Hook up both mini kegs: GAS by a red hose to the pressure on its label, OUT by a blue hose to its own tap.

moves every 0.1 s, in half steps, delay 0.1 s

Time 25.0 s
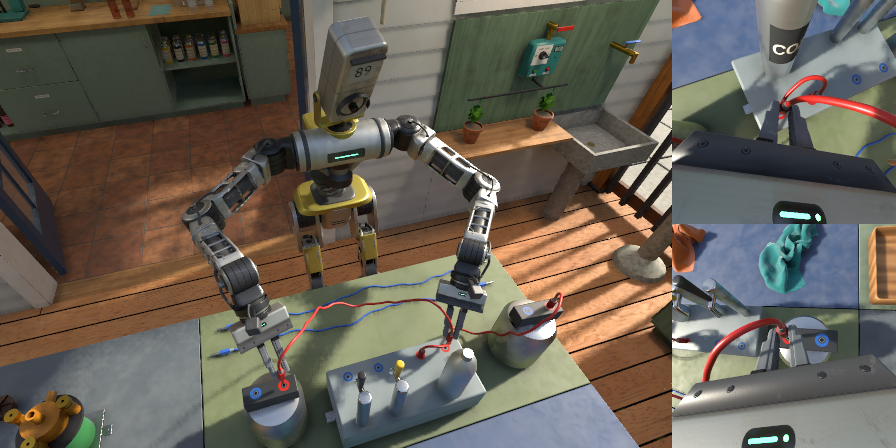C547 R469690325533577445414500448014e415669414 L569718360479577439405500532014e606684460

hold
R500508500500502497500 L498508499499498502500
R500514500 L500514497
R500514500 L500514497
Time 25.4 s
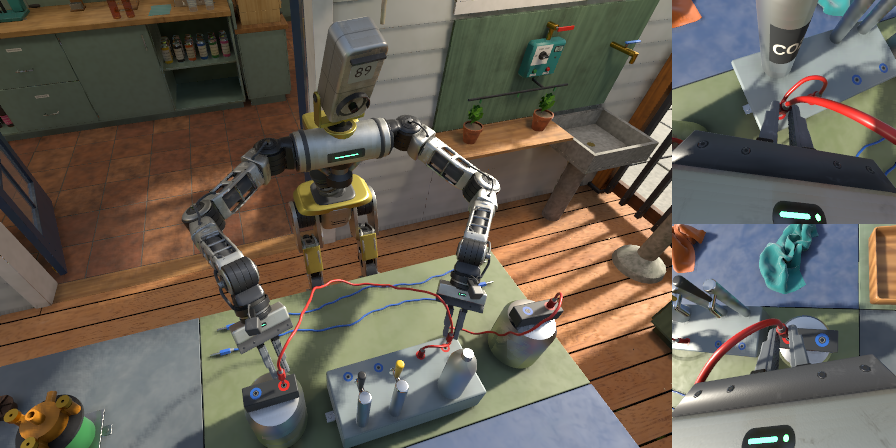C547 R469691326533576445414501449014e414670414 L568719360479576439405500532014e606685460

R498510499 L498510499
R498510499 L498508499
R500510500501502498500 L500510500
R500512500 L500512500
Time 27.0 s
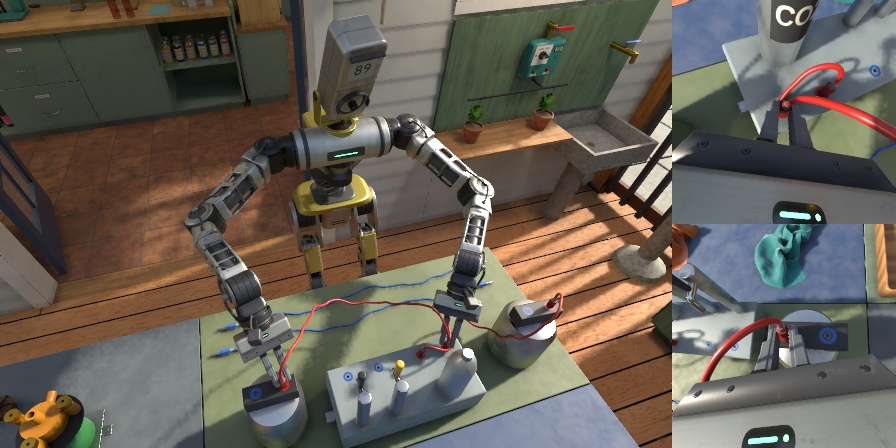C547 R469701325534575444413501450014e414675415 L568729359479576439405499532014e604690460

R498558499515500507500 L502560501
R500544500512500505500 L502546501511500499500
R501528498507500504500 L500528500508500499500
R501512498506500502500 L500514500506500499500
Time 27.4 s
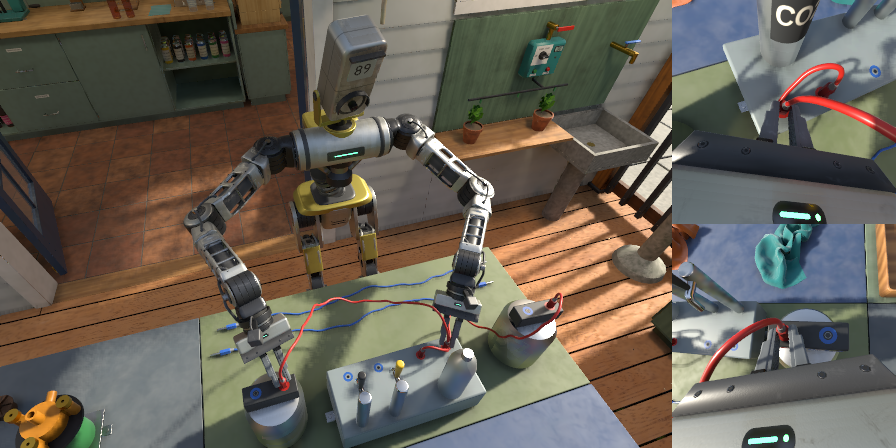C547 R469701326534575444414501450014e413675415 L568729359479576438405499531014e604690460

R501500498502500501500 L498502499502500501500e504492501
R501498498 L498498499
hold
L498498499500500500500
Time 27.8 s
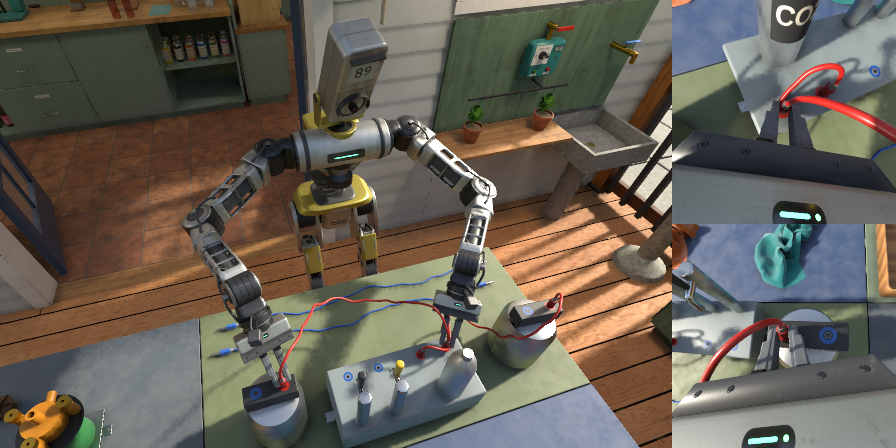C547 R469701326534576444414501450014e413675416 L568729359479576439405499531014e605689461

hold
hold
R501498498500500500516 L500498500500500500516
hold
L502504501
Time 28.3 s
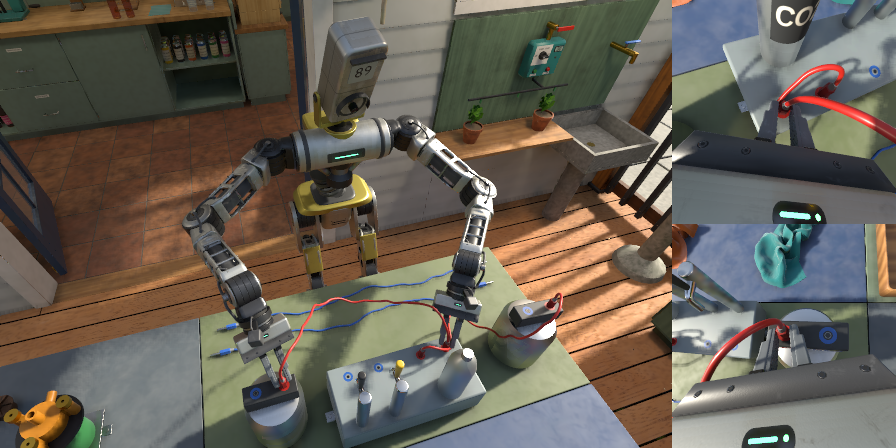C547 R469701325534576444414501450030e413674415 L568728359479576438405499532030e605689460

hold
R499500502500500500504 L503504503500500500504
R491490514e484488507 L507494514
R483482527502500501500 L514484527503500500500
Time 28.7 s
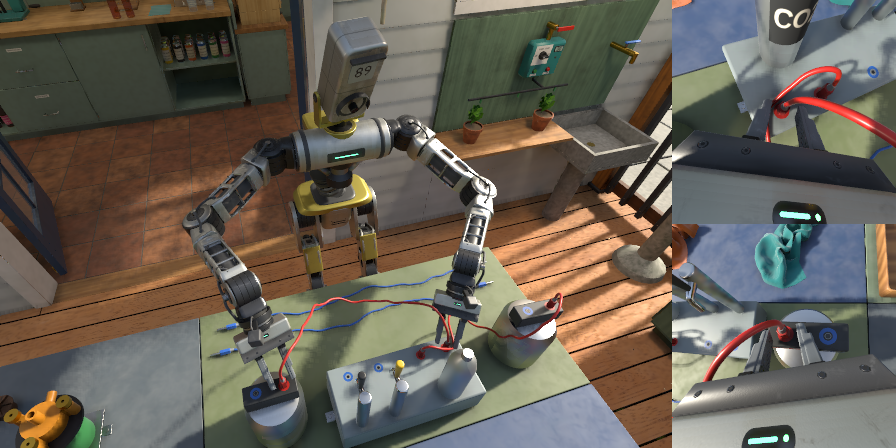C547 R469701326534576444414501450034e411673416 L568728360479576438405499532034e606689462

R466478544504494508500 L524478546507502495500
R452480554507488516500 L532478561512508489500
R445492556513482529500 L537484565519514480500
R444506552516474540500 L541492563527520471500
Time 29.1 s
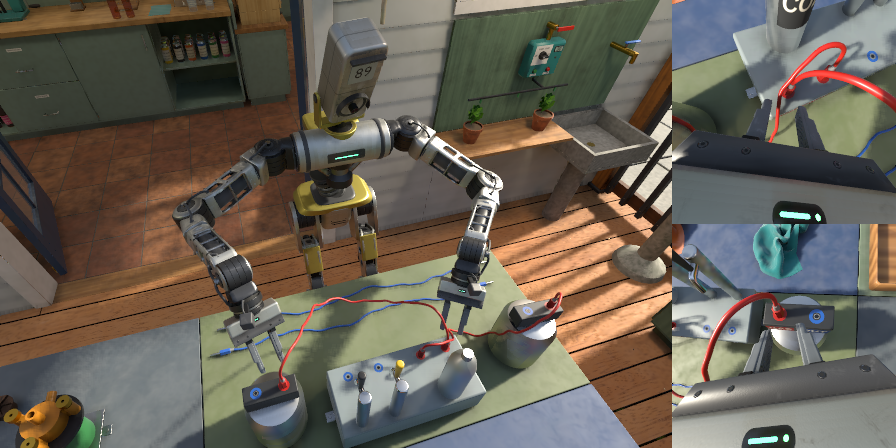C547 R461696336530581449417496445034e404670421 L574724371482581444406503535034e613685468

R443520546518470544500 L542502562534522466500
R444528545518470547500 L544508560535522464500
R444536542518470547500 L545510558534524466500
R445538538520470545500 L546512557534524466500e501472496
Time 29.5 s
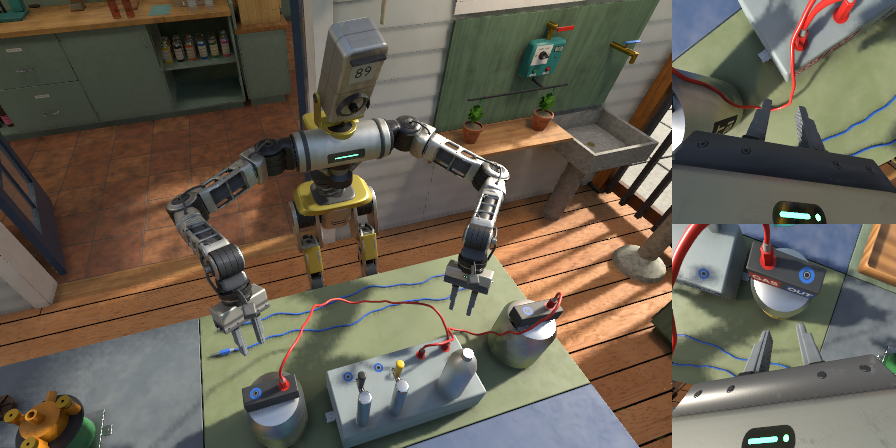C547 R448701346509593465436479426034e402668422 L584724384497595468416515552034e614679468

R449542536520470545500 L546514557532522464500
R451546534517472545500 L546514557532522464500
R452550536517472545500 L546514557534522466500
R453552534518470547500 L545514556534522466500
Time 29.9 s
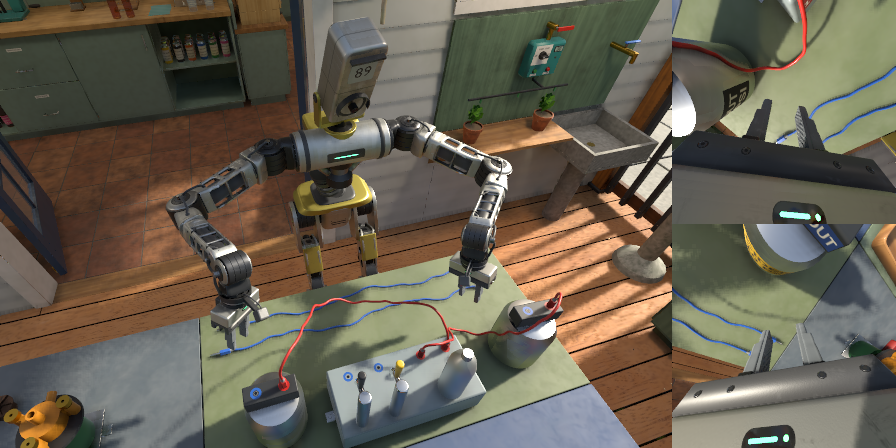C547 R437710354483596477463472411034e402669423 L594727397519598491432520570034e615675467

R456554531520470545500 L545514556532522464500
R460554529518472544500 L545516556532522464500
R461558528517472545500e505510497 L546518554534520466500
R463560526517470545500e507510495 L546520554534520466500
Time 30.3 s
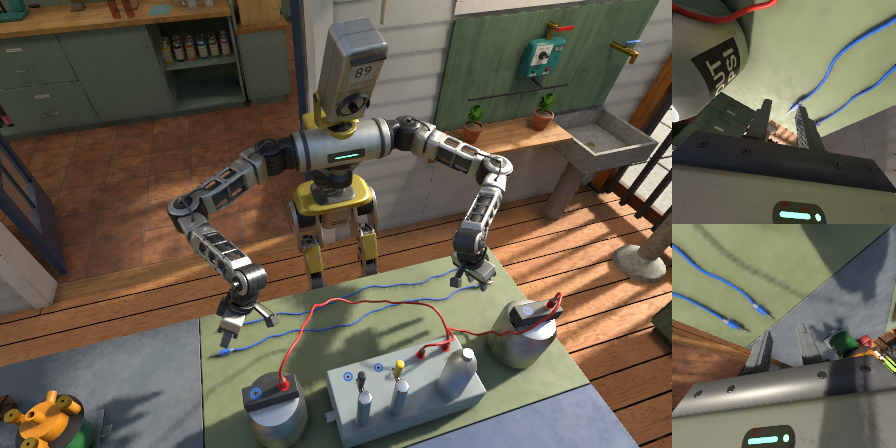C547 R427722361455588483494478403034e402672422 L604731410544589509450516585034e615674467

R467562524518472544500 L540526552531522466500e498490496
R472560521518474541500 L537532546530522468500e493486489
R480554515515476536500 L529534534525518474500e485490480
R487546510511482527500 L518536523519512480500e486506483
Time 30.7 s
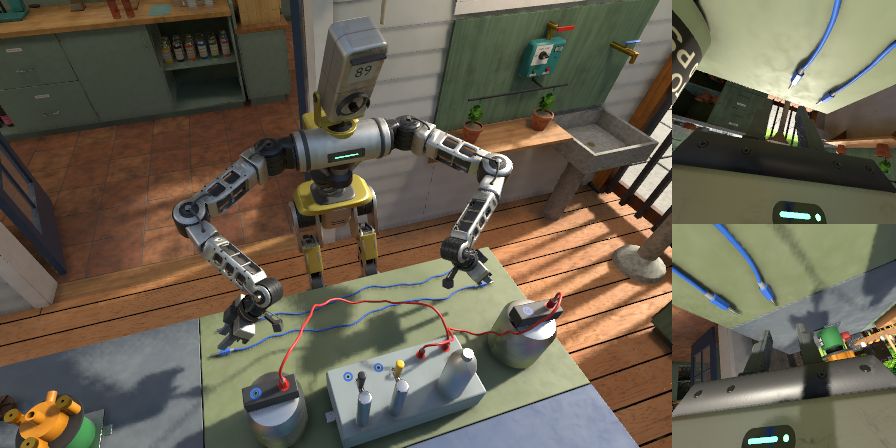C547 R420736366432571481520493402034e405676420 L613737420567572519468505594034e613672465

R493536505506490515500 L509532511513508487500e489512488
R497530503502496507500 L503528505
R500518500500498503500 L502516504501500498500
L502506501
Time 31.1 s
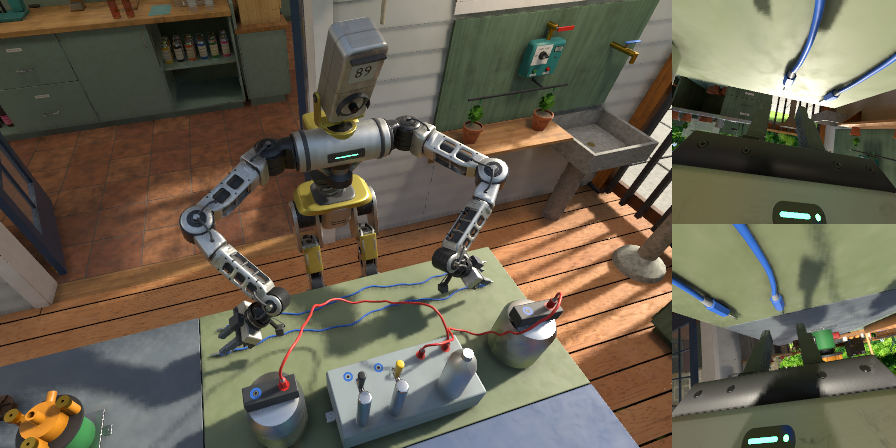C547 R419743367426564479527500404034e407679419 L615743423574564521473500596034e612675463

hold
hold
R500510500501500498493 L498510499500500500493
R500522500 L500522500
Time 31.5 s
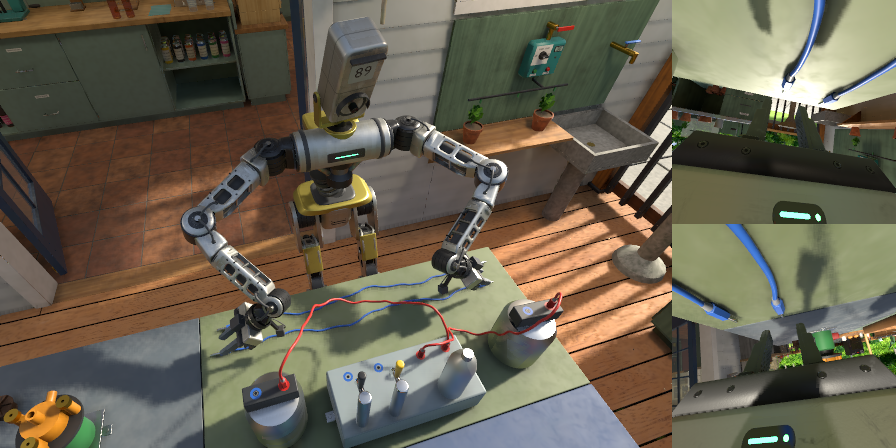C547 R419744367426564479527500404032e407679419 L615744423574564521472500596027e611675463

R502530501500502500500 L500530500
R502530501 L501532498
R500526500 L501528498
R499522502 L500522500
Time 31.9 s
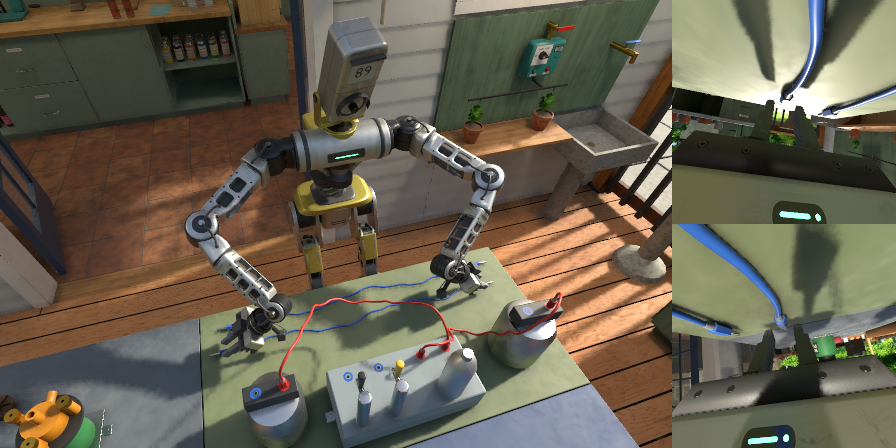C547 R419750367426564480526500404027e409682419 L615751423574564522472500596027e610679462

R500516500 L500514500
R500510500500500500473 L500510500499500502473
R500504500 L500506500
hold
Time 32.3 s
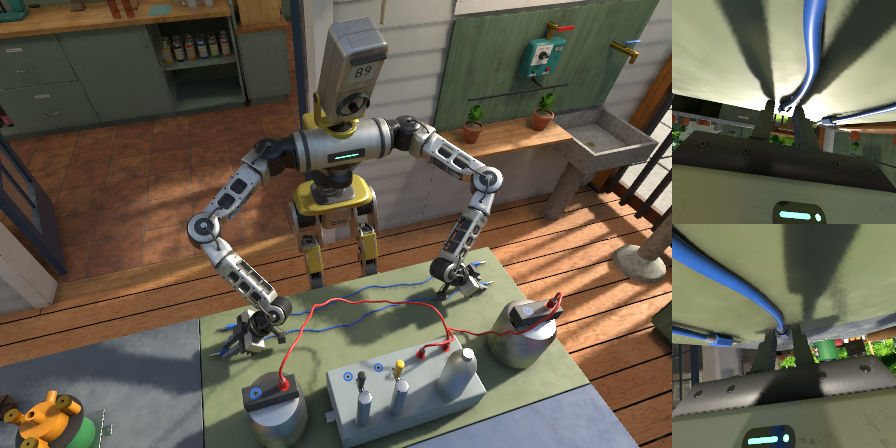C547 R419753367426564480526500404014e410683418 L615753423573564521472500596014e609680462

hold
R502498501 L500500500
R506486502500500497500 L496488502
R512470507499502494500 L492472501496498502500
R525454511496508483500 L488454498485490511500
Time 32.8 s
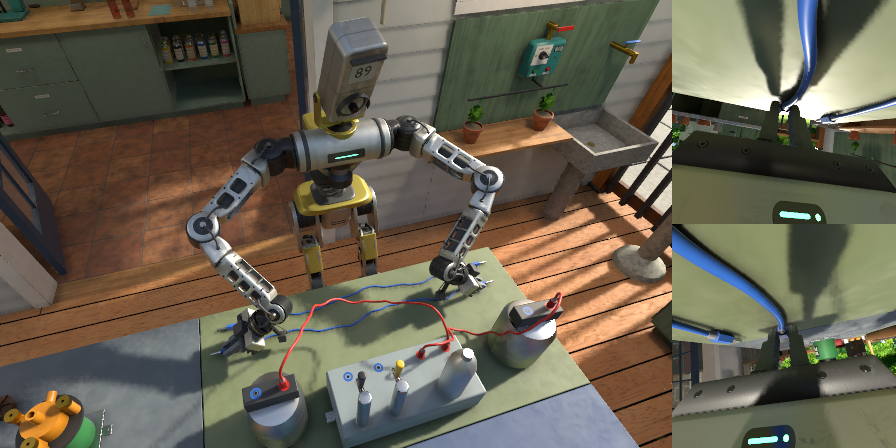C547 R420750368427566480526499403014e409682419 L614750423573565521472501596014e610679463

R542444509492516470500 L485440496476480519500
R560442509491520461500 L486428488468476526500e531454534
R574442505491522458500 L487420481466474529500e532454540
R581448500489524457500 L491418474464472530500
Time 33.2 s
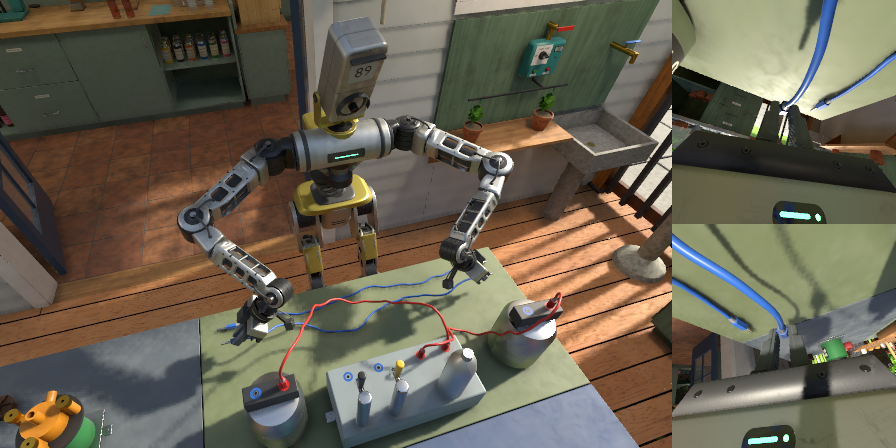C547 R433737370445582484510487401014e406677420 L611735420557581515454515588014e617670470

R586454497489524454500 L493422468464472530500
R589458493489522454500 L494424464463474529500
R589462491488522456500 L495424459463474529500
R590466486488522456500e513492490 L497426456466472529500
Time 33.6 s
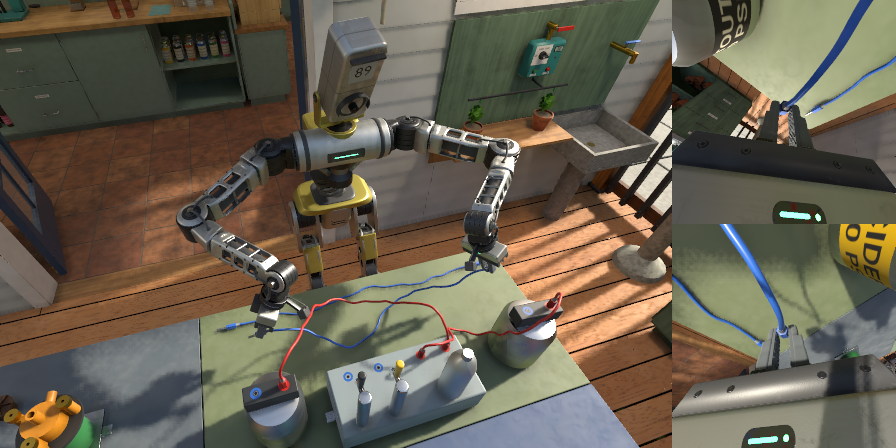C547 R452727368473595483487479403014e407675419 L610717413535594500433525570014e621665478

R592468483489522454500 L501428452464472530500
R592470480489522454500 L502432447463472529500
R590474479490522455500 L504436446463472529500
R590476473488522456500 L503440440463474529500
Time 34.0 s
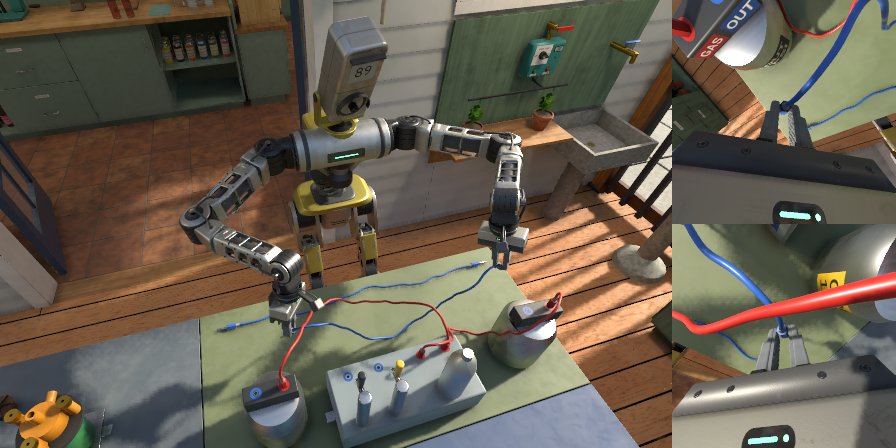C547 R472721364503597477463480409014e411675416 L610702401515596478415524546014e623662481

R589476468488522456500 L506442437463474529500e500488503
R586478460489522454500 L510448432463472529500e498494496
R582480451489522454500 L511454428463472529500e498504496
R575484445489522457500 L512468427464474527500
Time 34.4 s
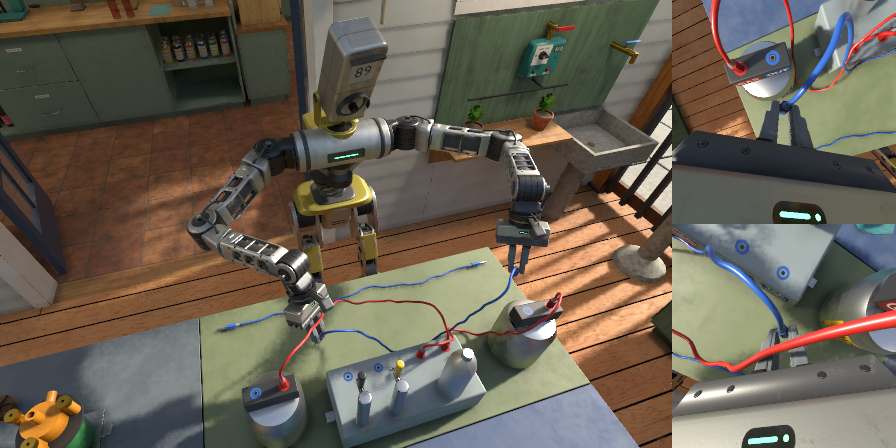C547 R492716356530589466442489419014e416679414 L612690386502589454403513521014e622661480

R564490442488520461500 L515476429467476524500
R550500443490516468500 L514492436473482519500
R535508449492512478500 L512504448481488513500
R520516464496506489500 L508512465491494505500
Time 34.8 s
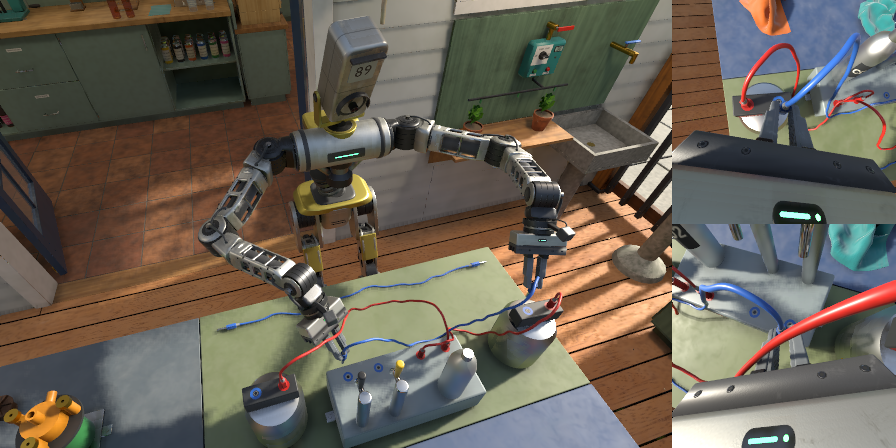C547 R503715344545578456431500428014e423684412 L615688372497578437400500506014e621664476

R508518481 L504516483
R502512494 L501510493
R501506498 L501504498
R500502500
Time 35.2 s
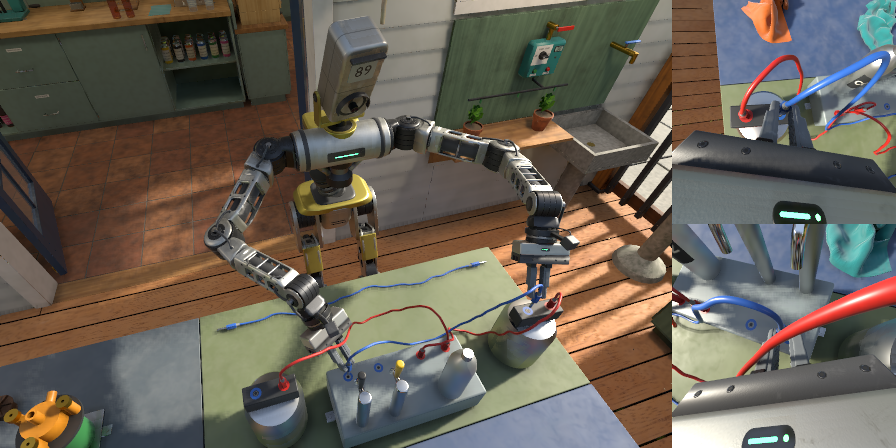C547 R504718341546577455431500428014e425685412 L616690370497577436400500505014e620665475

hold
hold
hold
L500500500499500502500
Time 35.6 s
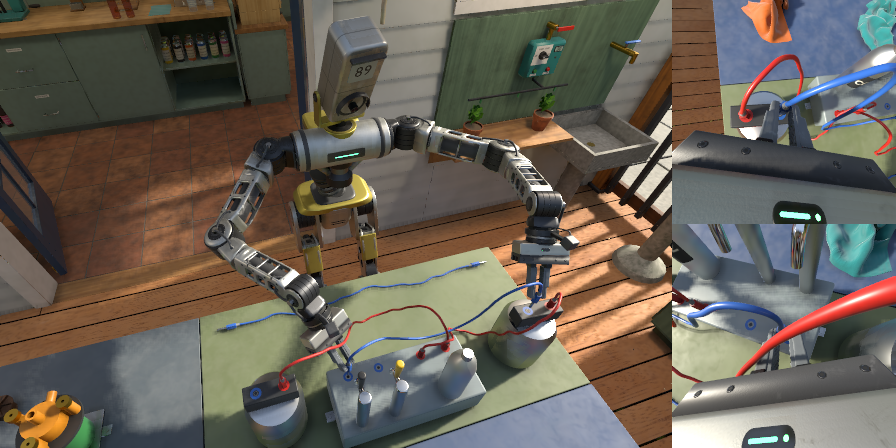C547 R504718341546577456431500428014e425685412 L616690370497577436400500505014e620665475

hold
hold
hold
hold
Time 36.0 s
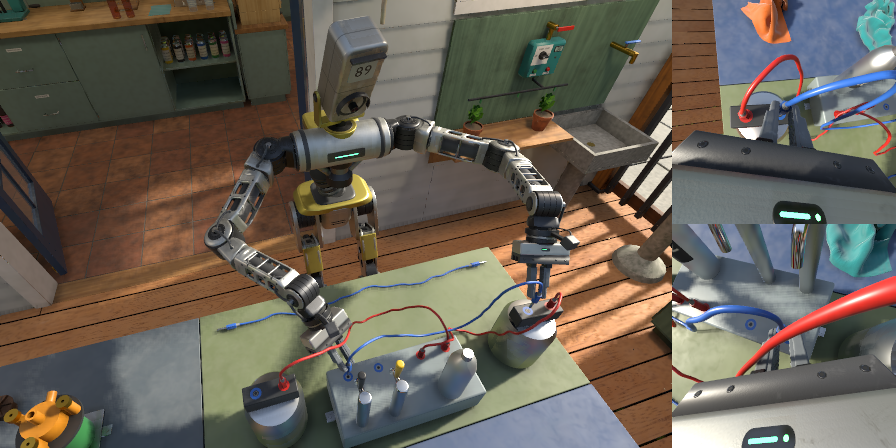C547 R504718341546577456431500428014e425685412 L616690370497577436400500505014e620666475

hold
hold
hold
hold
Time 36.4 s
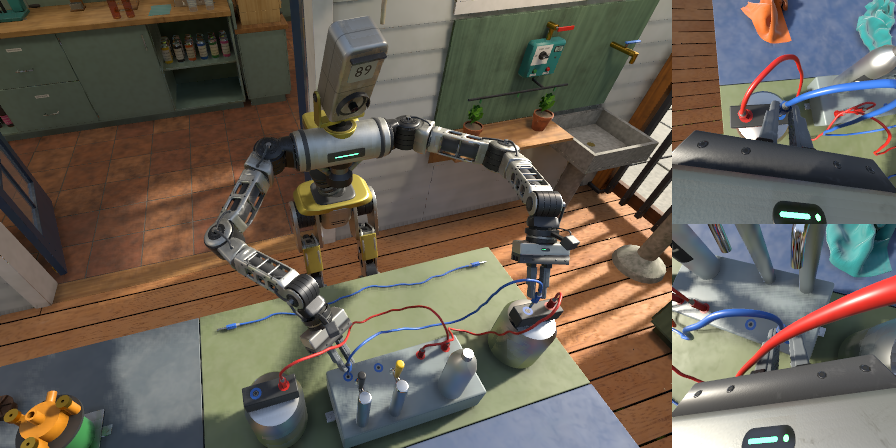C547 R504718341546577456431500428014e425685412 L616690370497577436400500505014e620666475

hold
hold
hold
hold
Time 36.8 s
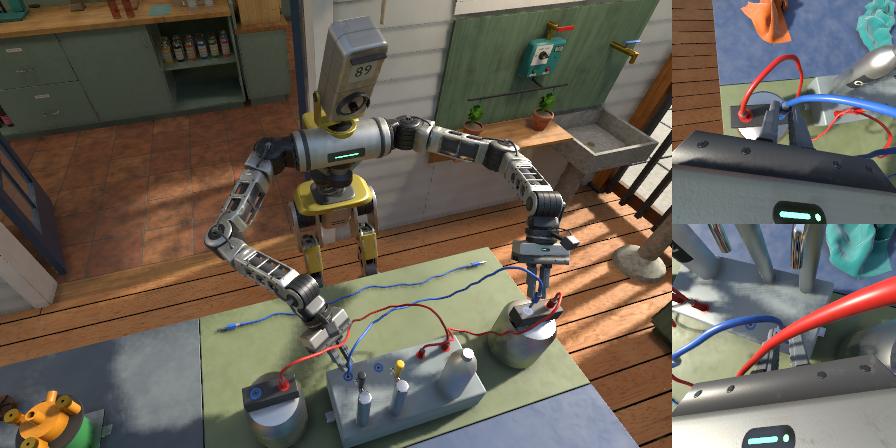C547 R504718341546577455431500428014e425685412 L616690370497577436400500505014e620666475

hold
hold
hold
R500506500 L500506500500498500500
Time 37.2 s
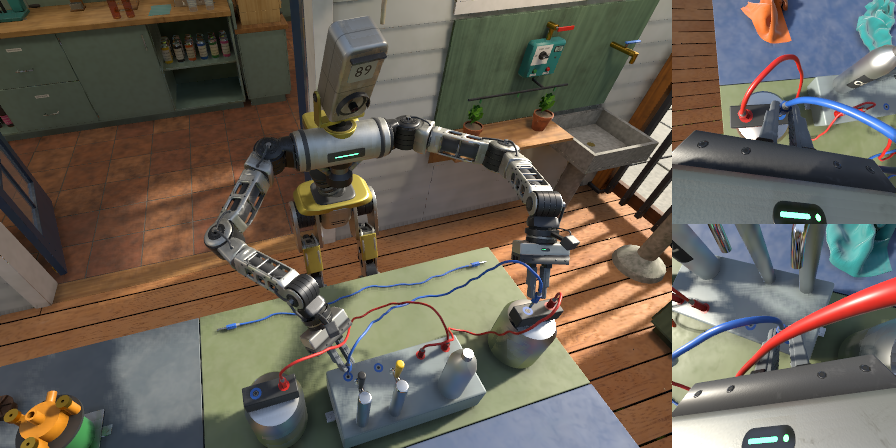C547 R504718341546577455431500428014e425685412 L616690370497577436400500505014e620666475

R501514498498500499500 L501512498499498502500
R501514498 L501514498
R502510501 L500510500
R500510500e498496499 L498508499
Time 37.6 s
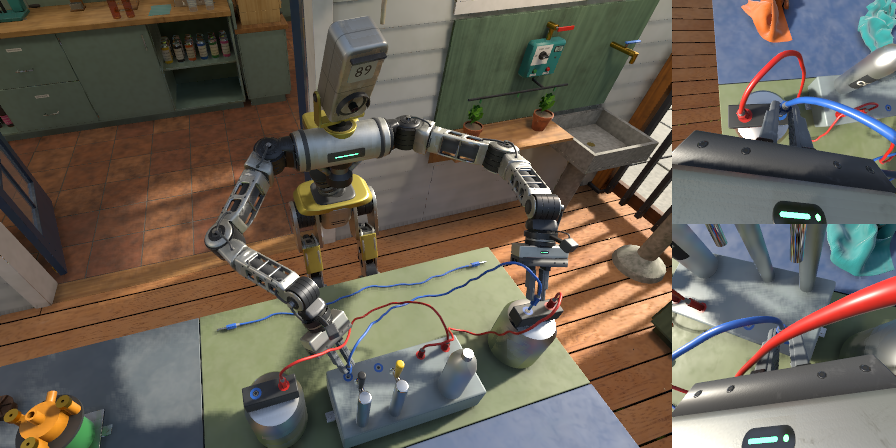C547 R505721341547576455431500428014e424686412 L616693370497576435400499504014e620667476

R500510500 L498508499
R500510500 L500512500
R499512502 L500514500
R500522500502498501500 L500522500502500501500
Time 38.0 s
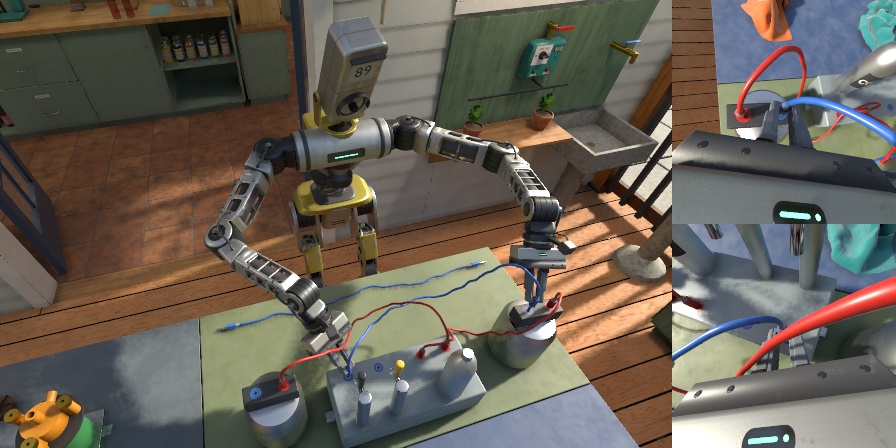C547 R504723341547576455431500428014e424686413 L616695370497576435400499504014e620668476

R501530498503498503500 L500526500
R500530500503500503500 L500530500504500501500e500502500
R500542500505500504500 L501544498507500501500
R498546499506500505500 L501550498510500501500
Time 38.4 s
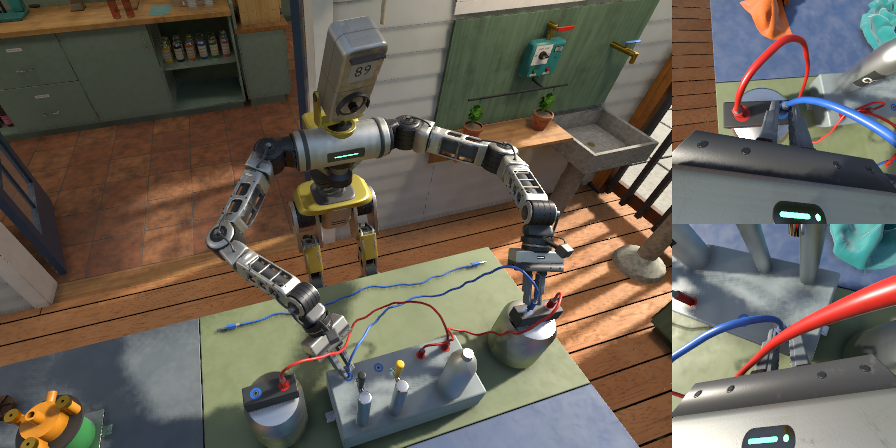C547 R505726341547576455431500427014e425688413 L616698370496576435400499504014e621669476

R498554499508500506500 L501556498512500502500
R498560499509500508500 L501564498514500502500
R498568499511500509500 L501570498516500500500
R498562499511500509500 L501572498
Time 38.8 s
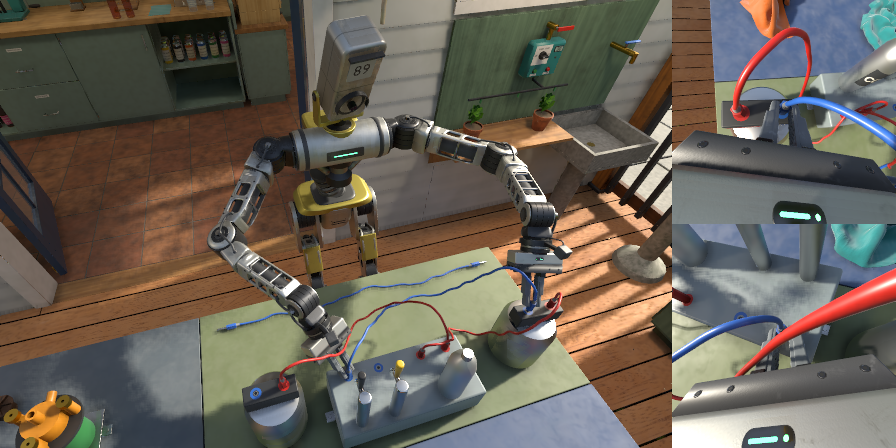C547 R504729341547576456431500427014e426690413 L616700370497575434400499504014e620670476

R498558499 L501568498517500501500
R497560500 L503564500
R497558500 L502560501
R497544500508500509500 L502546501513500500500
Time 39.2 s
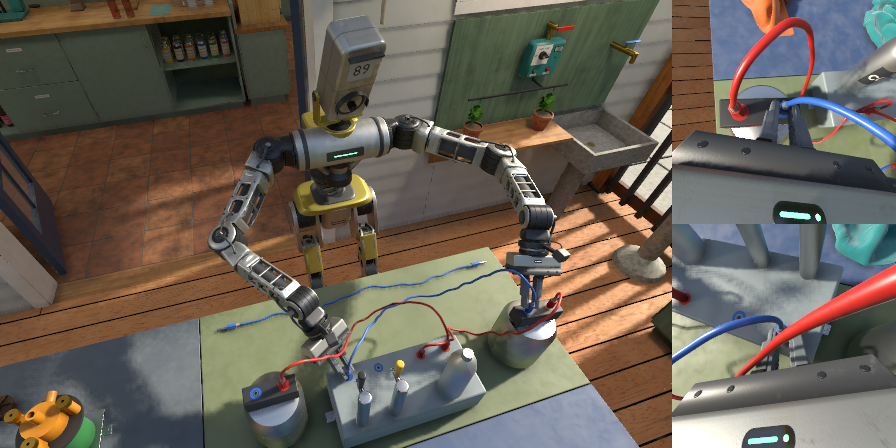C547 R504729341548576455431500427014e426690413 L616701370497576435400499504014e620670476

R500526500505500507500 L501530498508500499500
R500512500503500505500 L501514498504500501500
R500500500502500501500 L500502500502500501500
R502496501 L500500500
